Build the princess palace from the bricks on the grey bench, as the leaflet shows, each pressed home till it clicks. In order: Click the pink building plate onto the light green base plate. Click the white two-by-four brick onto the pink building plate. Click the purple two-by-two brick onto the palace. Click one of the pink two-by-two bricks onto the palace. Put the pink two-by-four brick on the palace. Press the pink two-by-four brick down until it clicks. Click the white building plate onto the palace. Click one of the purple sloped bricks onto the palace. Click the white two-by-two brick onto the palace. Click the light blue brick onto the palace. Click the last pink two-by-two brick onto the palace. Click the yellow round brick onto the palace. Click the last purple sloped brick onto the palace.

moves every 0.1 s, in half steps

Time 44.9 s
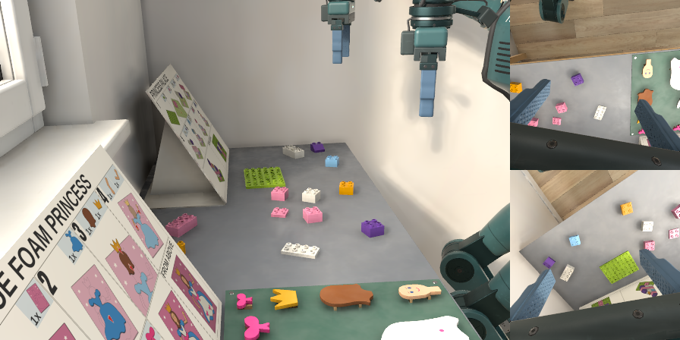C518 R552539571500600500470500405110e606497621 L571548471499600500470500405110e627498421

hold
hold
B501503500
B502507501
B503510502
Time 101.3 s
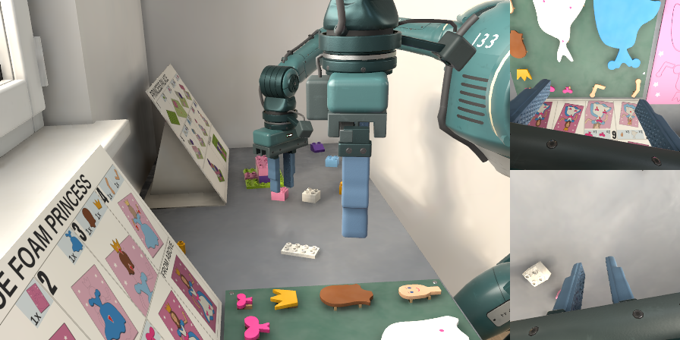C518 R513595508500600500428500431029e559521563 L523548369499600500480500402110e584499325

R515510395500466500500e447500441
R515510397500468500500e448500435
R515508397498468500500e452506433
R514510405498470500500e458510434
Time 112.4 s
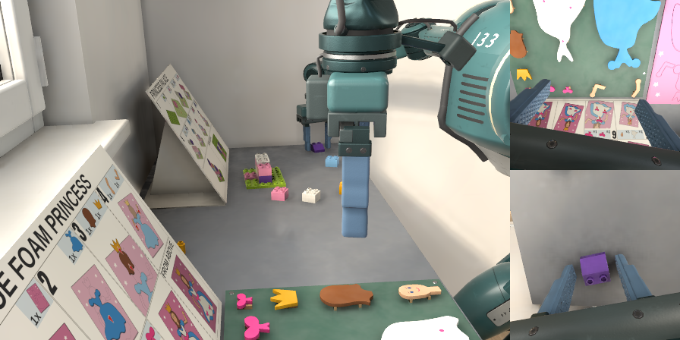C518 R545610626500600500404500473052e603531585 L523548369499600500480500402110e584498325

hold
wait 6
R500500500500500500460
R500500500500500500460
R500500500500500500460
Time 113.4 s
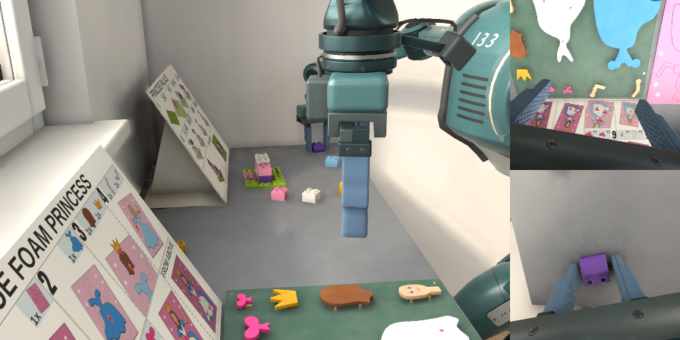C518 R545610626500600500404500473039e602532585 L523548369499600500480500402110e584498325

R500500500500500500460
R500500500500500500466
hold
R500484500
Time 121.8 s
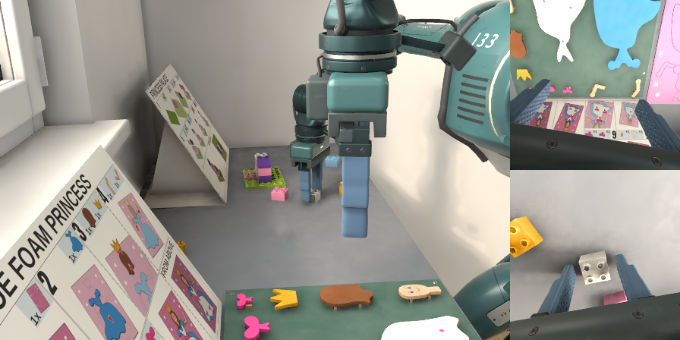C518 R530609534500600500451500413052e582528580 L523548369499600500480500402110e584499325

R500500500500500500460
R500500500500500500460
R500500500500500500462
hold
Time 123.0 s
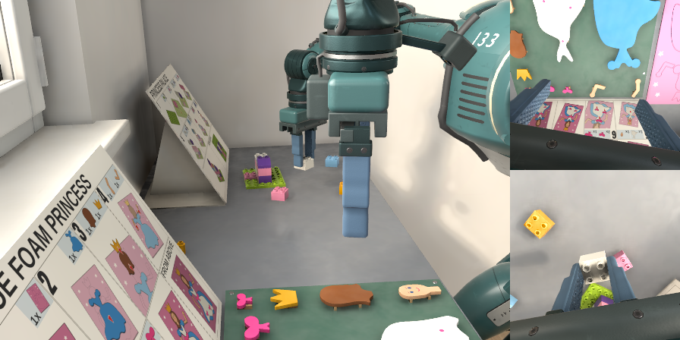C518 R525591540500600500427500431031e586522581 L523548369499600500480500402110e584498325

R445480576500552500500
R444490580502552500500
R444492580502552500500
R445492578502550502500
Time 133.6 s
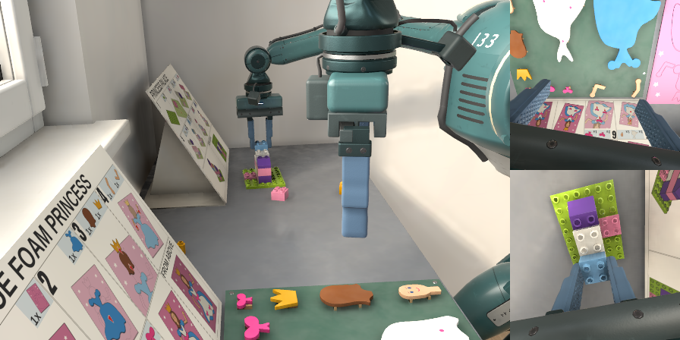C518 R503593579500600500400500492031e576523576 L523548369499600500480500402110e584499325

R500512498
R500510498
R500508500
R500506500
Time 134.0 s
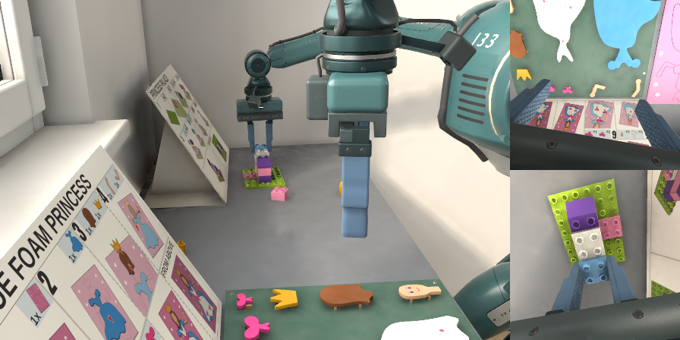C518 R503595579500600500400500492031e576524576 L523548369499600500480500402110e584499325

R500504500
R500504500
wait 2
R500508500
R500514500
R500520500
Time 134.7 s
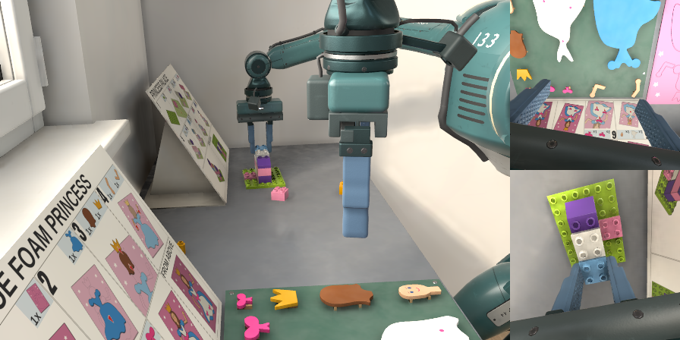C518 R503596579500600500400500492031e576524576 L523548369499600500480500402110e584499325

R500522500
R500518500
hold
R502510500
R502504500
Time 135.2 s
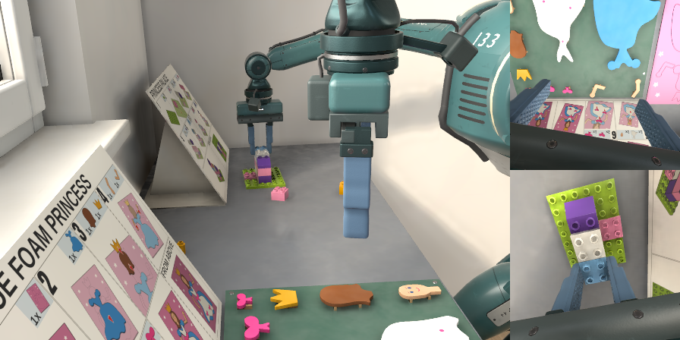C518 R503596579500600500400500492031e576525576 L523548369499600500480500402110e584499325

R500502500
R500500500
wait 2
R500500500500500500521
hold
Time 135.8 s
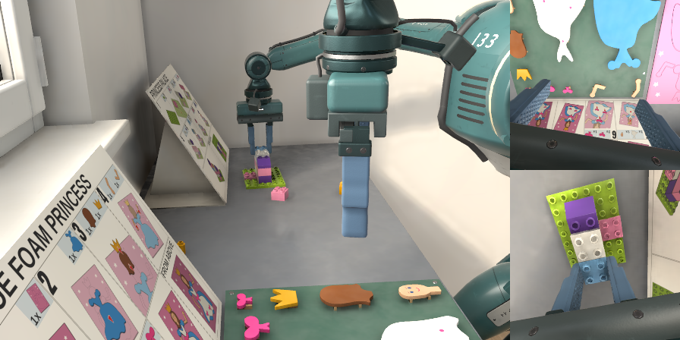C518 R503596579500600500400500492031e576525576 L523548369499600500480500402110e584499325

hold
hold
hold
hold
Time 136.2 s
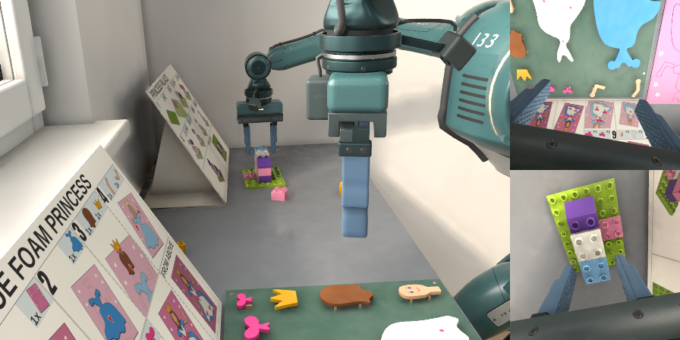C518 R503596579500600500400500492052e576525576 L523548369499600500480500402110e584499325

R500486498
R500462498
R505450483500488500500
R511458455500466498500e512472502
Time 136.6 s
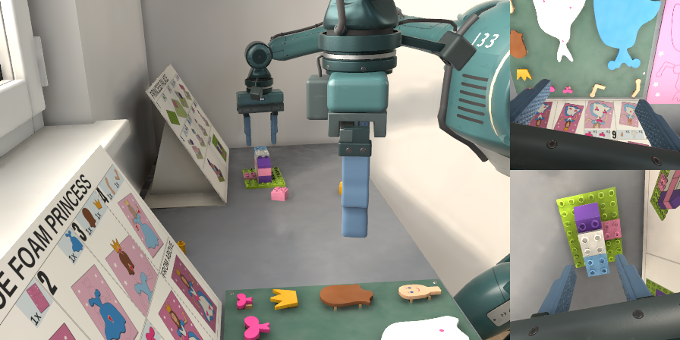C518 R504589576500600500401500485052e577522577 L523548369499600500480500402110e584499325

R515476436500450498500
R517498424500442500500
R520514418500442500500
R521518418500442500500
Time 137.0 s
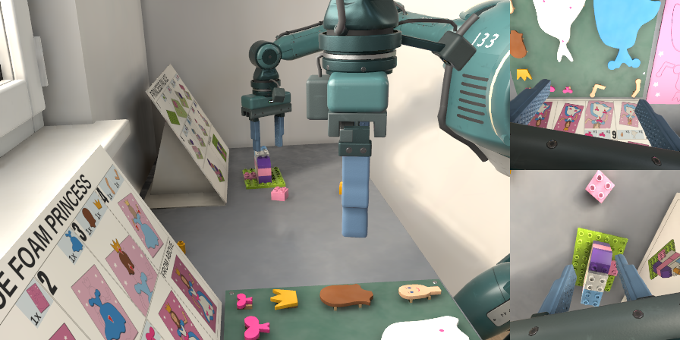C518 R507588561500600501414500449052e579520577 L523548369499600500480500402110e584499325

R521518418498442500500
R520520418498442500500
R518526426498444500500e483500491
R516536440500448498500
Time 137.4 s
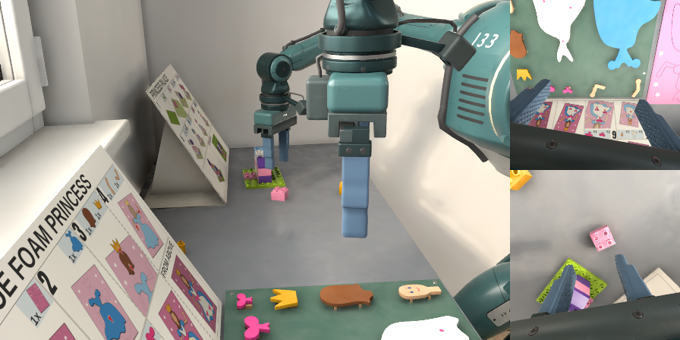C518 R512593544500600500444500417052e577521576 L523548369499600500480500402110e584499325

R511542457500458500500
R506544479498472500500
R501532494498486500500
hold
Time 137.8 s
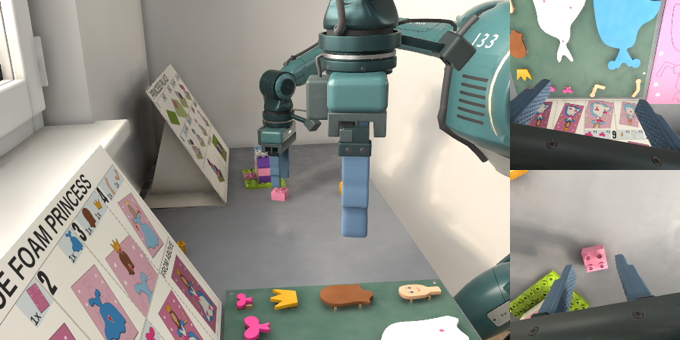C518 R513601538500600500464500407052e574524575 L523548369499600500480500402110e584499325

R500502502
R500500502
hold
R500510500
R498526502
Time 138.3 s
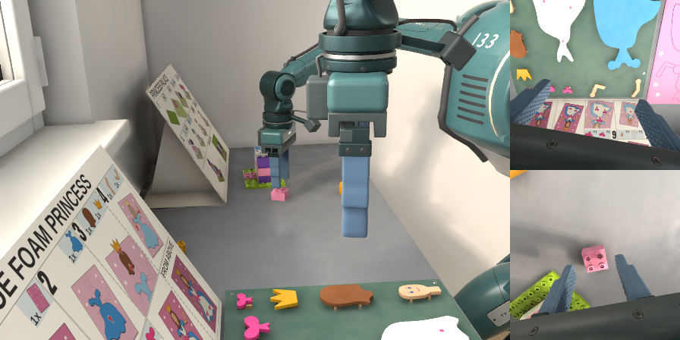C518 R513602538500600500464500407052e574524575 L523548369499600500480500402110e584499325

R498534502
R498532500
R500522500
R500510500
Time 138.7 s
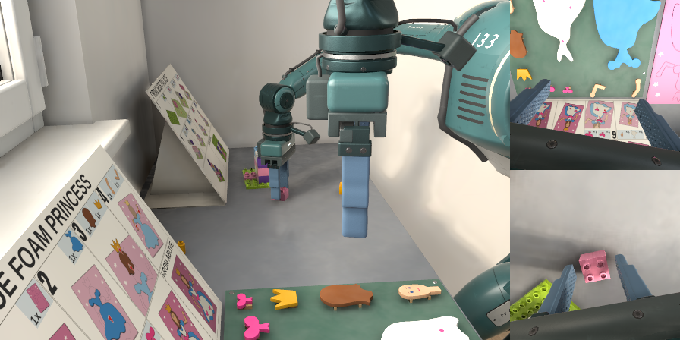C518 R512609538500600500464500407052e572527574 L523548369499600500480500402110e584499325

R500502500
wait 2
R500500500500500500460
R500500500500500500460
R500500500500500500460
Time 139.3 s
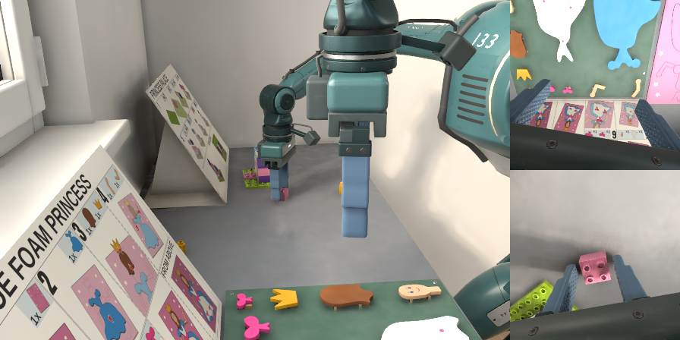C518 R513609538500600500464500407041e572527574 L523548369499600500480500402110e584499325

R500500500500500500460
hold
hold
R500486500
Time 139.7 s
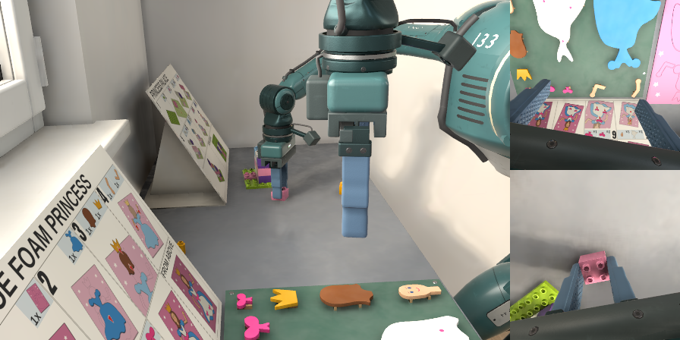C518 R513609538500600500464500407031e572527574 L523548369499600500480500402110e584499325

R500460500
R497434506500494500500e510470504
R496416513500486500500e513462504
R492420535500480500500
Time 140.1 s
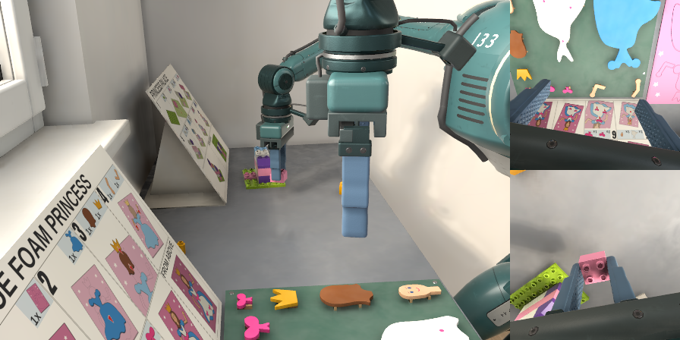C518 R512596540500600500469500405031e575522575 L523548369499600500480500402110e584499325

R486440563500478498500
R480458582500478498500
R477468591500476500500
R477474593502476500500
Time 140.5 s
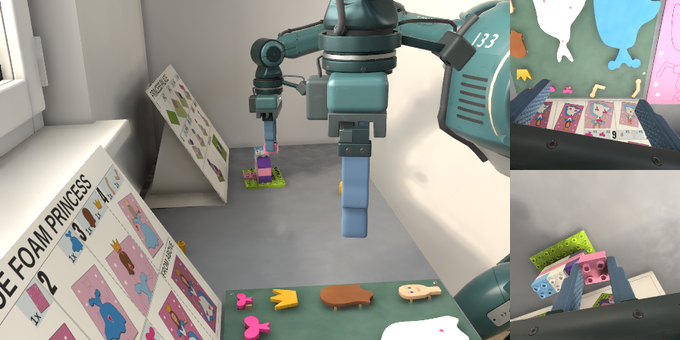C518 R508585556500600499486499401031e579520577 L523548369499600500480500402110e584499325

R479476594502476500500e502496500
R480484588502478500500e494496497
R481500578502480500500e489500494
R487520555502484500500e487512496
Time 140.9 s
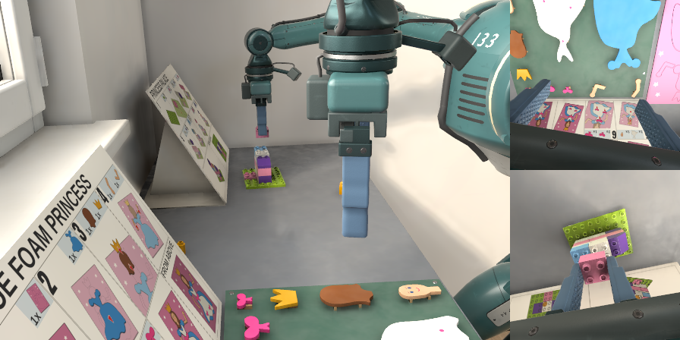C518 R504582575500600500503500400031e578520577 L523548369499600500480500402110e584499325

R492534527502490500500e492514497
R497534508500494502500
R500522500
R500510500500500500500
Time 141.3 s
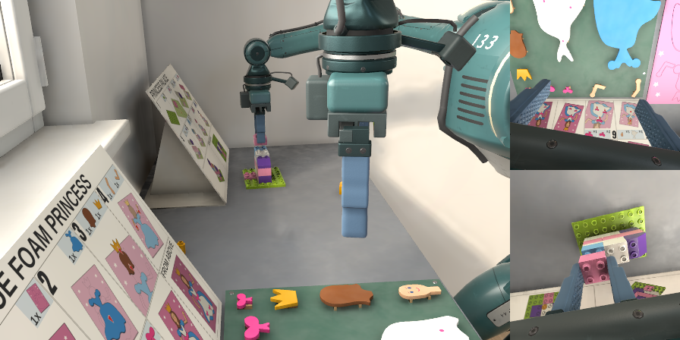C518 R503588579500600500508500400031e577522577 L523548369499600500480500402110e584499325

hold
hold
hold
R502504500
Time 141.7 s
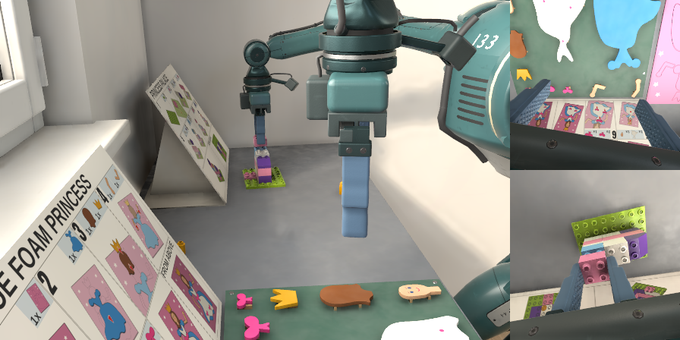C518 R503589579500600500508500400031e577523576 L523548369499600500480500402110e584499325

R502506500
R500506500
R500506500
hold
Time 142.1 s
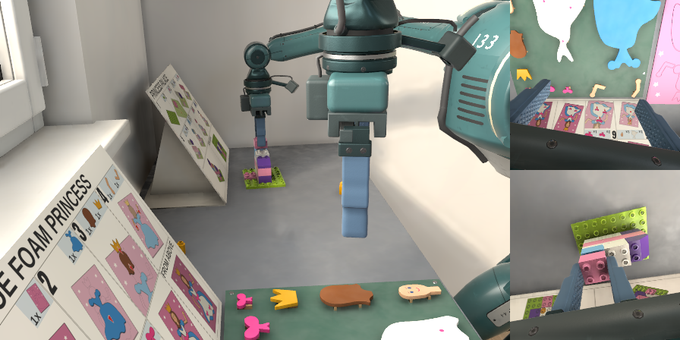C518 R503590579500600500508500400031e577523577 L523548369499600500480500402110e584499325

R500504500
R500504500
R500504500
R500504500
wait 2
R500510500
R500514500
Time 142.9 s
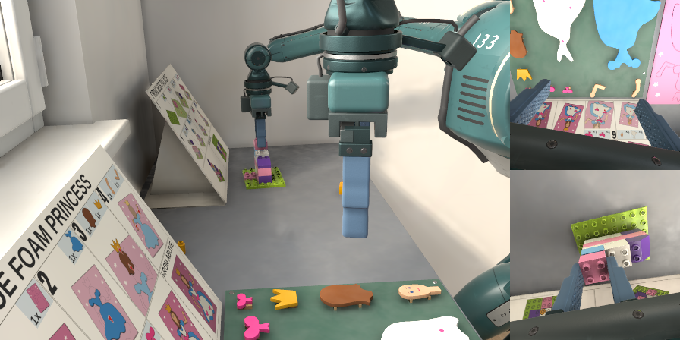C518 R503591579500600500508500400031e577523577 L523548369499600500480500402110e584499325

R500520500
R500524500
hold
hold
R500512500
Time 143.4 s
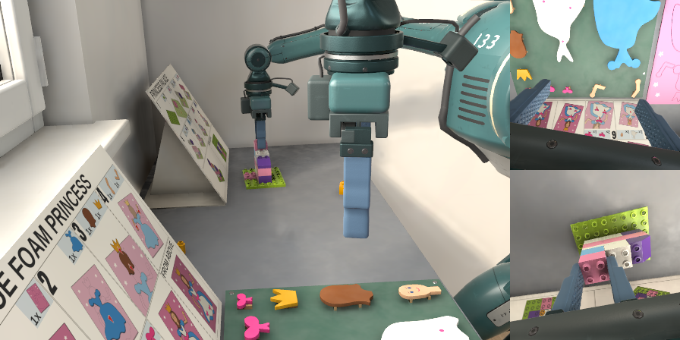C518 R503592579500600500508500400031e577524576 L523548369499600500480500402110e584499325

R500504500
R500502500
hold
R500500500
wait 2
R500500500500500500521
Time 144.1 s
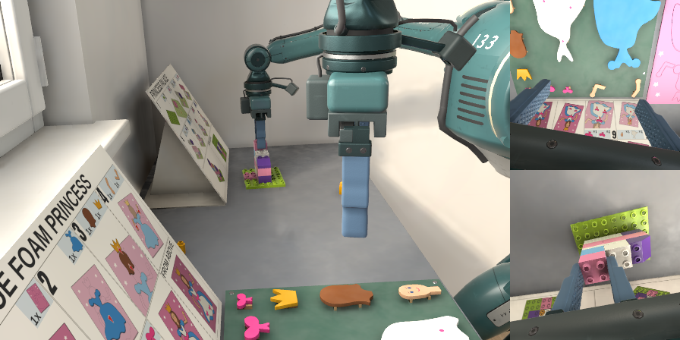C518 R503592579500600500508500400031e577524577 L523548369499600500480500402110e584499325

hold
hold
hold
hold
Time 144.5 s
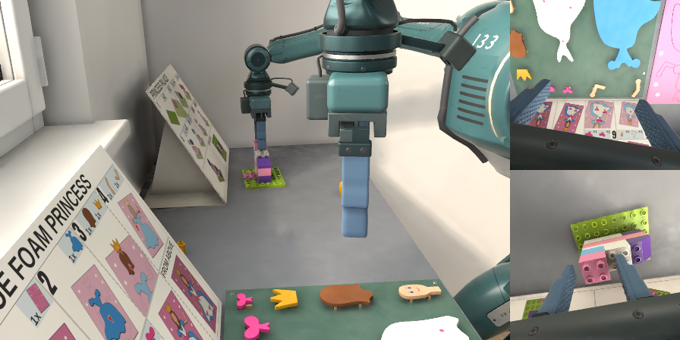C518 R503592579500600500508500400052e577524577 L523548369499600500480500402110e584499325

hold
R500484498
R499456496
R491438478500506500500
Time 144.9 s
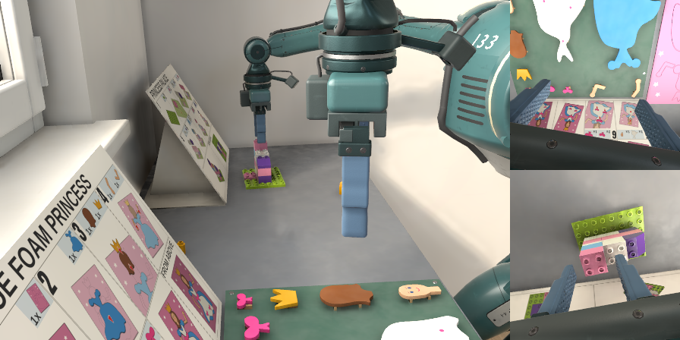C518 R503587578500600500508500400052e577522577 L523548369499600500480500402110e584499325

R480440446500516500500
R471454418500522500500e469472479
R467472405500522500500e456472471
R465482405500520500500
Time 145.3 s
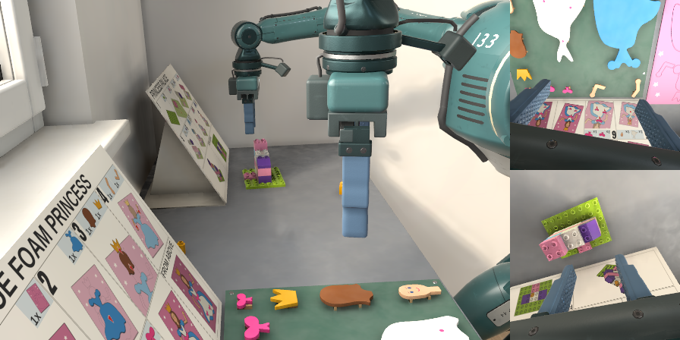C518 R496577560500600500492500400052e571517572 L523548369499600500480500402110e584499325

R468488412500520500500
R475498427498516500500
R482510448498510500500
R488512472500506500500
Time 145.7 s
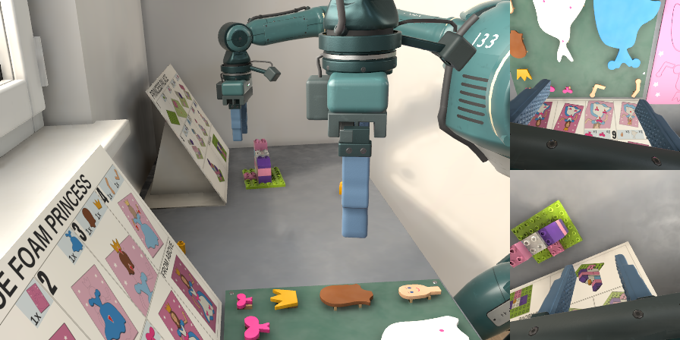C518 R491577546500600500482500402052e563516566 L523548369499600500480500402110e584499325

R496506489
hold
R500500500
hold
B501502503
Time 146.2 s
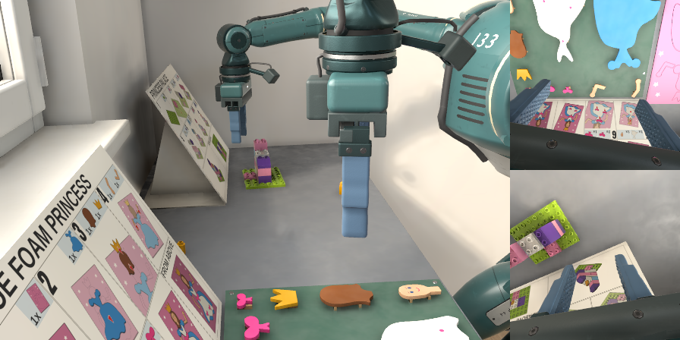C518 R491577545500600500481500402052e562516566 L523548369499600500480500402110e584499325

B502509513
B504517527
B506524537
B508527541
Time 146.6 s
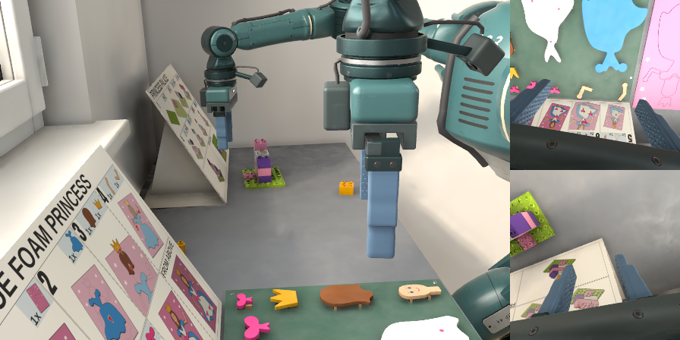C518 R482577530500600500488500401052e551516556 L526548357499600500487500401110e590499317

B507525538
B505520530
B503512518
hold
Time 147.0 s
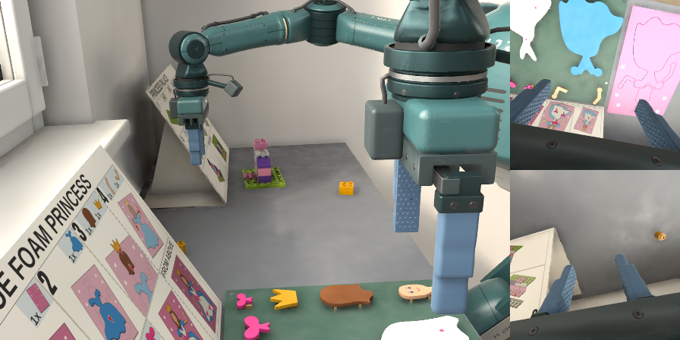C518 R471577509500600501497501400052e538516541 L531548340499600500496500400110e598499307

hold
hold
hold
hold
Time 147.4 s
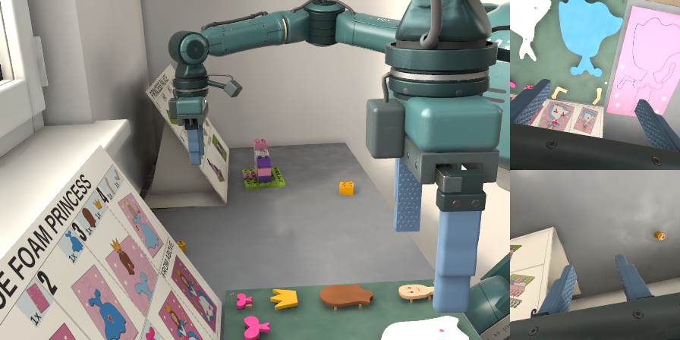C518 R471577510500600500497500400052e538516541 L531548341499600500496500400110e598499307

hold
R496514477500506500500
R492530450500512500500
R487544431500514500500
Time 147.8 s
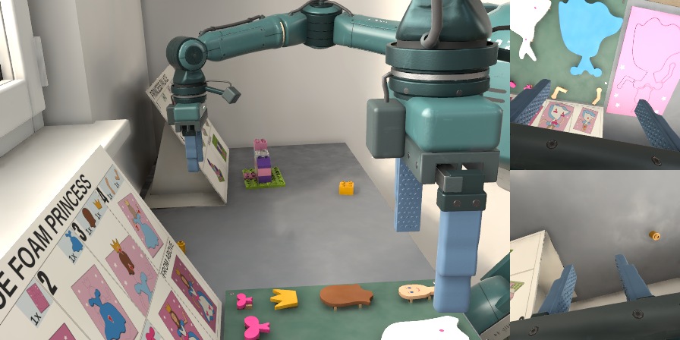C518 R470579506500600500494500400052e535517538 L531548341499600500496500400110e598499307

R487550421500516500500
R486552415500520500500e463520443
R485552417500520502500e463518439
R486550425500516502500
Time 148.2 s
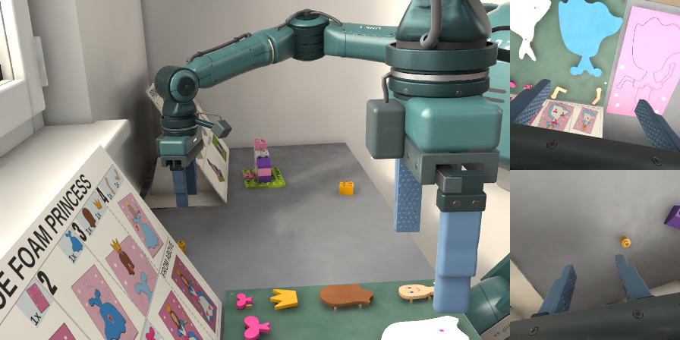C518 R466592486500600501479501402052e527522526 L531548341499600500496500400110e598499307

R488546435500514500500
R494542452500512500500
R497536471
R498520488500502502500
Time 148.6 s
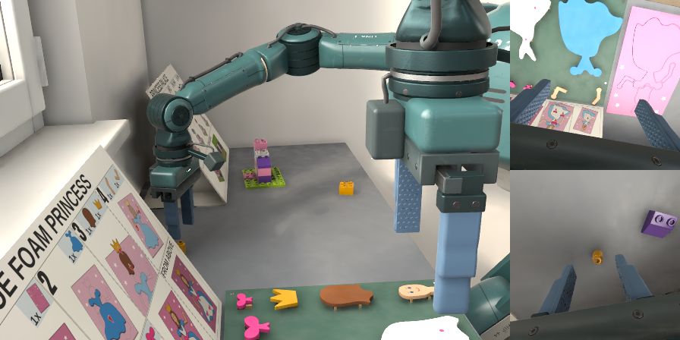C518 R465601475500600501471501404052e523528517 L531548341499600500496500400110e598499307

R499506496
hold
hold
R498518502
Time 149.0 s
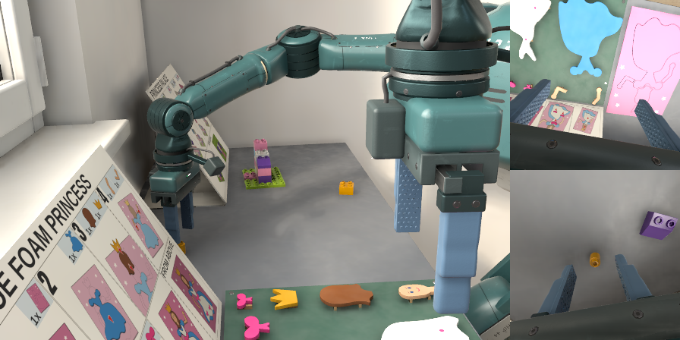C518 R464602475500600501471501404052e523528517 L531548341499600500496500400110e598499307

R495534503
R498536502
R498528502
R498516502
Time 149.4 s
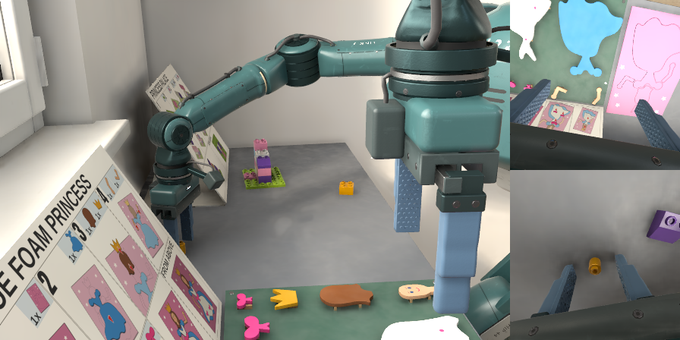C518 R464609475500600501471501404052e523532515 L531548341499600500496500400110e598499307

hold
hold
hold
R500500500498502500460
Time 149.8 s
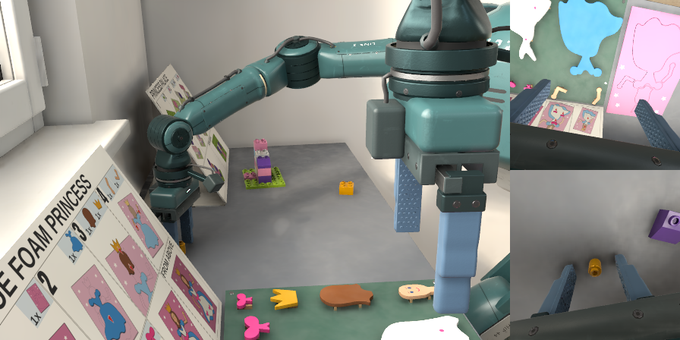C518 R464609475500600501471501404050e523533515 L531548341499600500496500400110e598499307

R500500500498502500460
R500500500500500500460
R500500500500500500463
hold
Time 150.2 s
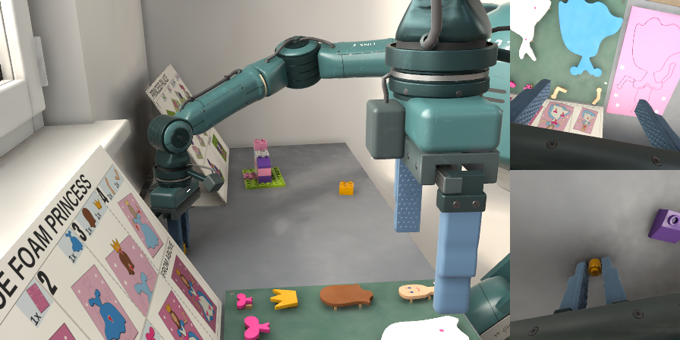C518 R464609475500600500470500405015e523533515 L531548341499600500496500400110e598499307

R500500500500500500500
hold
hold
R501486504
R504462511e503472517
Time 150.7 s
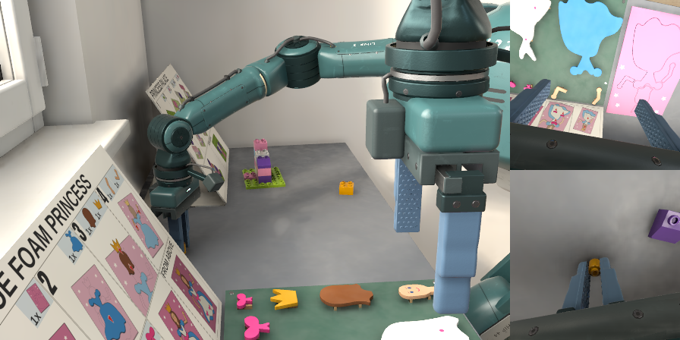C518 R464608476500600500470500405015e523532516 L531548341499600500496500400110e598499307

R513450533500508500500e512462536
R526458563500520500500e526462563
R535470585500530498500
R538474589500534498500
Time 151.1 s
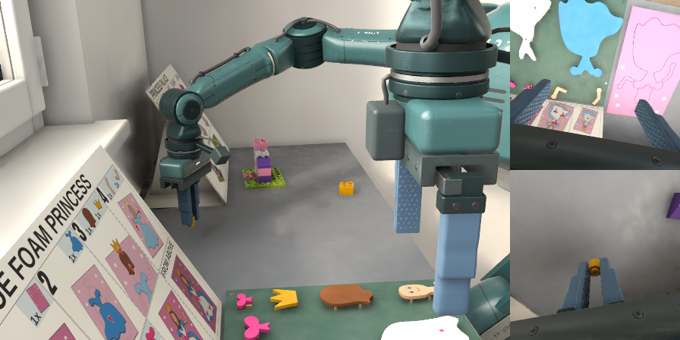C518 R469599488500600500458500409015e528524528 L531548341499600500496500400110e598499307

R538476591500534498500
R536478591500534500500
R536480591500534500500
R538478591500534498500e555484558
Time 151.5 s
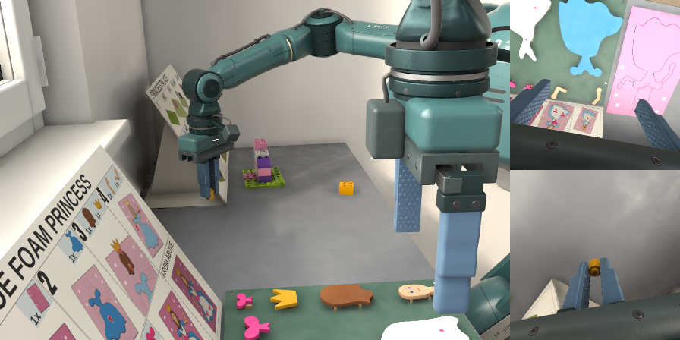C518 R477594508499600500435500424015e540522545 L531548341499600500496500400110e598499307

R538478591500534498500e556484552
R536478591502534500500
R536480591502534500500
R538478591500534500500
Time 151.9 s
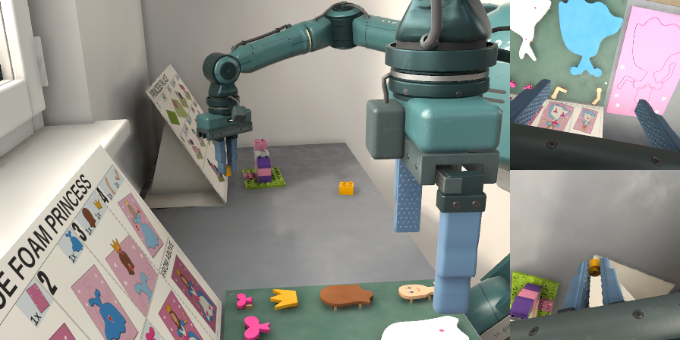C518 R485589528500600500418500443015e553520556 L531548341499600500496500400110e598499307

R538478591500534498500
R536478591500534498500
R536480591500534500500e556502527
R536478591502534500500e553500523
